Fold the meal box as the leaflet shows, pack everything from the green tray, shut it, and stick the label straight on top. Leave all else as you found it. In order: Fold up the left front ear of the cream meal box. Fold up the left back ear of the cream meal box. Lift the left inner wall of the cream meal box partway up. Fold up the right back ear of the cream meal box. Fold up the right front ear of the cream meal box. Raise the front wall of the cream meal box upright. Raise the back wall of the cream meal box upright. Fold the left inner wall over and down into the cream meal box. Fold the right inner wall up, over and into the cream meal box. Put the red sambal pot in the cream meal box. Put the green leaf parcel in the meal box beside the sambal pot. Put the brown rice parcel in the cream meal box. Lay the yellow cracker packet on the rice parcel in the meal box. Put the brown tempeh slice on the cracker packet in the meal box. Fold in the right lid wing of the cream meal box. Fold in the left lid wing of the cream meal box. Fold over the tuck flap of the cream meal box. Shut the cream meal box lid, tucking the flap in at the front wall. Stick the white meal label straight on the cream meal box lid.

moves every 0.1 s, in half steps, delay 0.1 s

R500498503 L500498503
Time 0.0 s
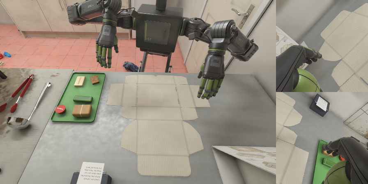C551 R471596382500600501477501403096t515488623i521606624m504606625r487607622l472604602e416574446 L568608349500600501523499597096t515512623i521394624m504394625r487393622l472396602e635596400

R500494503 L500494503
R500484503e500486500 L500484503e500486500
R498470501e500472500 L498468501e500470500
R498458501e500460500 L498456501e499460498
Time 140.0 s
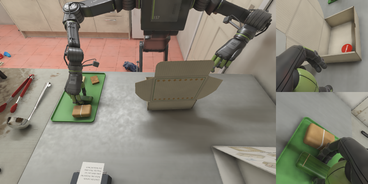C551 R428642356500600500489500401033t515522625i524570626m507571626r490540566l479539560e410573452 L593604376499600497582502557036t515479625i524428625m506428625r490460566l479461559e662578442

Rt500505499i500498500m500497499r500500499
Rt500510498i499496499m499495498r500500497l501500497
hold
Rt500510498i499495499m500494498r500500497
Rr500500497l501500497
Rr500500497
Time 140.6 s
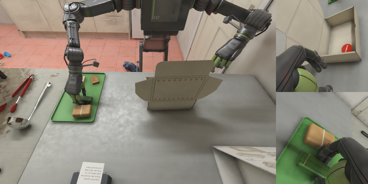C551 R428642356500600500489500401031t515524624i523569625m506569625r490540563l479539557e410573452 L593604376499600497582502557036t515479625i524428625m506428625r490460566l479461559e662578442

Rt501509498r500500497
R501478502i500496499r500500497l500500498
R504448502
R521424504
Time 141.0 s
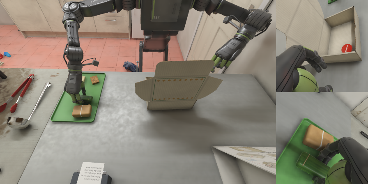C551 R428637355500600500489500401030t515524624i524569625m507569625r491540559l479539553e410572452 L593604376499600497582502557036t515479625i524428625m506428625r490460566l479461559e662578442

R549416508502498499500r499501498l500501498
R574418508503494500500e501476489
R593424509503492500500
R605440513503492500500r500501499l500501499
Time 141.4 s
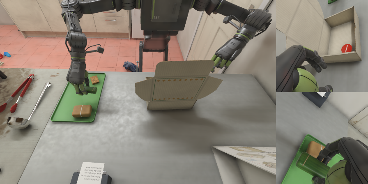C551 R443620357500600501492501400030t515524624i524569625m507569625r490540557l479540552e410567451 L593604376499600497582502557036t515479625i524428625m506428625r490460566l479461559e662578442

R615458515502492499500
R618478516502492499500
R622492515503490500500r500502499l500501500
R622500515503490500500
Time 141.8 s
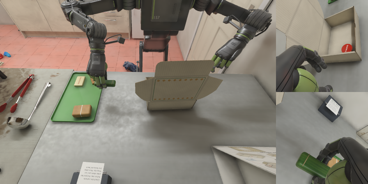C551 R468614360500600502499502400030t515524624i524569625m507569625r490542556l478541551e415568441 L593604376499600497582502557036t515479625i524428625m506428625r490460566l479461559e662578442

R625502515502490499500e545506433
R621502516502492499500e551500431
R623502516502492499500
R618506513500490500500
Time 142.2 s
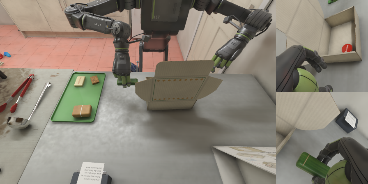C551 R491615363500600503504503400030t515524624i524569625m507569625r490543556l478542551e422569430 L593604376499600498582502557036t515479625i524428625m506428625r490460566l479461559e662578442

R613502506497490500500
R604504501493490498500
R596506494490490497500e563510454
R591508491488490497500e562508460
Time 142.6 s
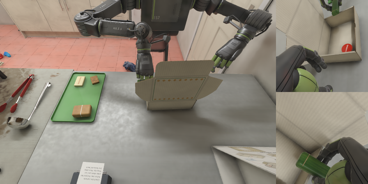C551 R517617363500600499513499401030t515524624i524569625m507569625r490543556l478542551e440572414 L593604376499600497582502557036t515479625i524428625m506428625r490460566l479461559e662578442

R590506489485490497500
R588506490485490497500
R588506490486490498500
R588506490486490498500e571510474
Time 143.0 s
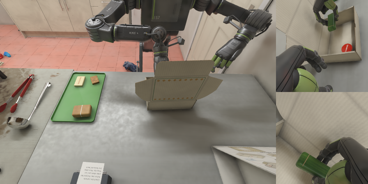C551 R535619361502599490519490402030t515524624i524569625m507569625r490543556l478542551e451574408 L593604376499600497582502557036t515479625i524428625m506428625r490460566l479461559e662578442

R588506490485490497500e571508478
R570504492488492497500
R530500497
R503498500
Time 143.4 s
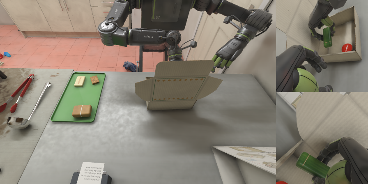C551 R552620358505598482525481405030t515524624i524569625m507569625r490543556l478542551e466577403 L593604376499600497582502557036t515479625i524428625m506428625r490460566l479461559e662578442

hold
hold
hold
hold
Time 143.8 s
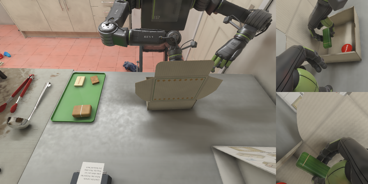C551 R552620358505598482525481405030t515524624i524569625m507569625r490543556l478542551e466577403 L593604376499600497582502557036t515479625i524428625m506428625r490460566l479461559e662578442

R497498502
R495498504
hold
hold
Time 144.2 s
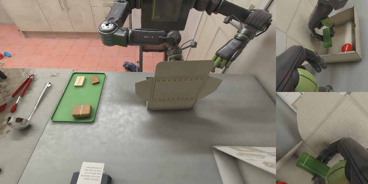C551 R552620358505598482525481405030t515524624i524569625m507569625r490543556l478542551e466577403 L593604376499600497582502557036t515479625i524428625m506428625r490460566l479461559e662578442

R498498501
R498504501
R498534501
R497566502
R497580502
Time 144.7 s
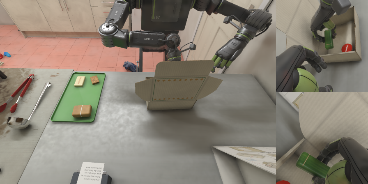C551 R551628358505598482525481405030t515524624i524569625m507569625r490543556l478542551e466581404 L593604376499600497582502557036t515479625i524428625m506428625r490460566l479461559e662578442

R498572501e506536508
R500556503e505524506
R497536502
R498514504500498500500
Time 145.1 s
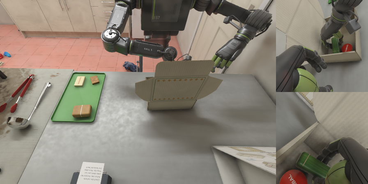C551 R551640358505598482525481405030t515524624i524569625m507569625r490543556l478542551e467588406 L593604376499600497582502557036t515479625i524428625m506428625r490460566l479461559e662578442

hold
R498498501
hold
Rt500507498i500497499m499497499
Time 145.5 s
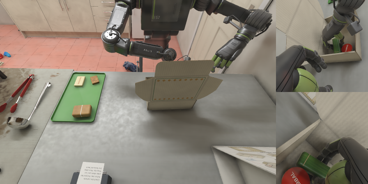C551 R551641358505598482525481405030t515524624i524569625m507569625r490543556l478542551e467588406 L593604376499600497582502557036t515479625i524428625m506428625r490460566l479461559e662578442

Rt500502500i500499500m500499500
Rt500499500i500501500m500501500
Rt500497500i500503500m500503500
Rt500495500i500505500m500505500
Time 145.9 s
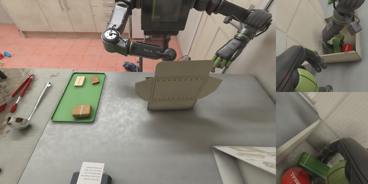C551 R551641358505598482525481405033t515523624i524570625m507571626r490543556l478542551e467588406 L593604376499600497582502557036t515479625i524428625m506428625r490460566l479461559e662578442

Rt500483500i500516500m500516500r500500503l501498502
Rt500477499i500517500m500517499r500499504l500499503
Rt500477499r500498507l501498506
Rt500481498m500509499r500499504l500499504
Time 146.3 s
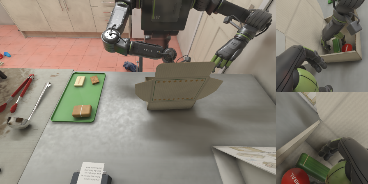C551 R552641358505598482525481405066t515506624i524588625m507586625r490541560l478540554e467588406 L593604376499600497582502557036t515479625i524428625m506428625r490460566l479461559e662578442

Rt500486498r500501504
Rm500506500r500500502l500500502
Rr500500502
R498498501t500497500i500499500m500504500r500498502l501500503
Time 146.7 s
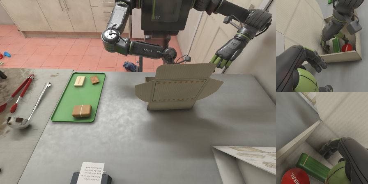C551 R552641359505598482525482405077t515497623i524589625m507588625r490541564l478540558e467587406 L593604376499600497582502557036t515479625i524428625m506428625r490460566l479461559e662578442

R498476501t500508502i500497500m500499500r500499501l501500501
R497444500t500514502i499496500m500496500r500500497l500500497
R497412500r500500497l500500497
R491402504500502500500t500501500i500503500m500502500r500500502l500500501e493446488
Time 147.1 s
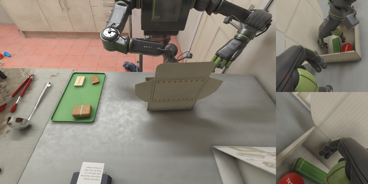C551 R551630358505598482525481405063t515508625i523586625m507586625r490541563l479540557e466583405 L593604376499600498582502557036t515479625i524428625m506428625r490460566l479461559e662578442

R448424517507508502500r500500502l500500502e462452499
R401450528514514502500r500500502e425464517
R377466534518516501500r500500501l500500501e407472531
R373468532520516503500
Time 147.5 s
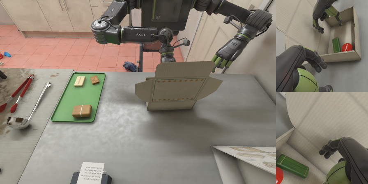C551 R534618363503599490517489402070t515504625i524589625m507589625r490540565l478539559e452574408 L593604376499600497582502557036t515479625i524428625m506428625r490460566l479461559e662578442

R374474526518514504500
R371478516514512502500
R369486500508508501500e408482568
R368494485504504502500e418484573 Le503492500
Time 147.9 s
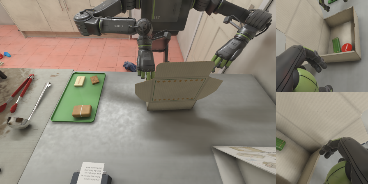C551 R507613366500600499509499400070t515504625i524589625m507589625r490540566l478539559e432570420 L593604376499600497582502557036t515479625i524428625m506428625r490460566l479461559e662578442

R369496477e429492575
R371498473e439492572 Le500498500
R375500465500502500500e453492561
R376498456500504500500e466494548
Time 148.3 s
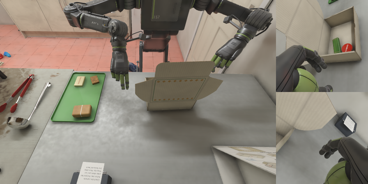C551 R482613361500600500508500400070t515504625i524589625m507589625r490540566l478539559e421568432 L593604376499600497582502557036t515479625i524428625m506428625r490460566l479461559e663576443

R378492450500506500500
R380496446498508501500
R383508446498506501500
R387524448498506501500
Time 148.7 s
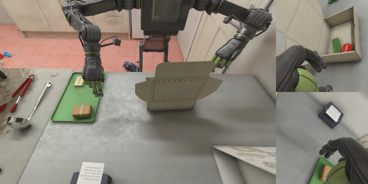C551 R453614348500600500504500400070t515504625i524589625m507589625r490540566l478539559e415568440 L593604376499600497582502557036t515479625i524428625m506428625r490460566l479461559e663577442

R398544452
R410562458
R438568472
R466562486e511516484
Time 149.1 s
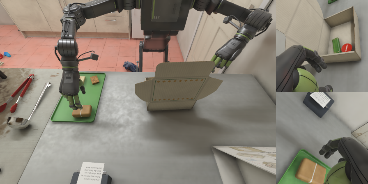C551 R434626339501600500502500400070t515504625i524589625m507589625r490540566l478539559e417572438 L593604376499600497582502557036t515479625i524428625m506428625r490460566l479461559e663577442

R488538494
hold
hold
hold
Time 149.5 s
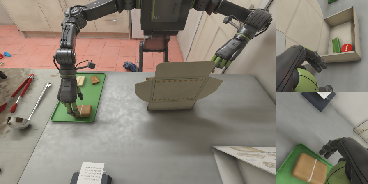C551 R432631338500600500502500400070t515504625i524589625m507589625r490540566l478539559e418573437 L593604376499600497582502557036t515479625i524428625m506428625r490460566l479461559e663577442

hold
hold
R504498502
hold
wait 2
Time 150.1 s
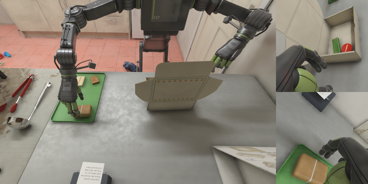C551 R433631338500600500502500400070t515504625i524589625m507589625r490540566l478539559e418573437 L593604376499600497582502557036t515479625i524428625m506428625r490460566l479461559e663577442

R501500502500498500500t500503500i500498500m500498500
R502504499500496500500t500508500i500496500m500496500r500500498l501500498
R502508499500494500500t500502500i500498500m500499500r499500500l501500500
R500508500500492500500r500500501l500500501
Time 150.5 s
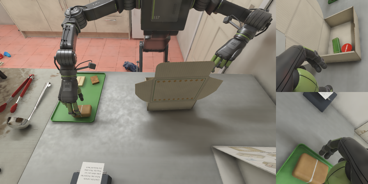C551 R433633337500600500505500400062t515509625i524586625m507587625r490540565l479539558e418574436 L593604376499600497582502557036t515479625i524428625m506428625r490460566l479461559e663577442

R501508502500492500500m500501500r500500501
R503508500
R501508502t500499500
R501508502
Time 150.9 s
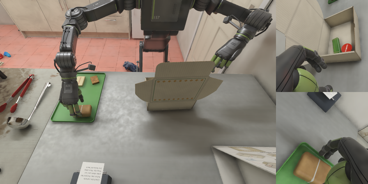C551 R433635337500600500508500400065t515507625i524587625m507588625r490540566l478539560e419575436 L593604376499600497582502557036t515479625i524428625m506428625r490460566l479461559e663577442

R501508502
R501510502
R500510503
R500510503
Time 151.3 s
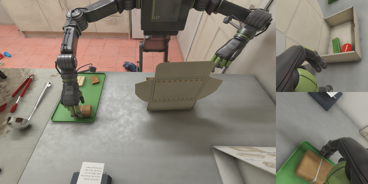C551 R433638337500600500508500400066t515507625i524587625m507588625r490540566l478539560e419576436 L593604376499600497582502557036t515479625i524428625m506428625r490460566l479461559e663577442

R500508500
R500508500
R501508502
hold
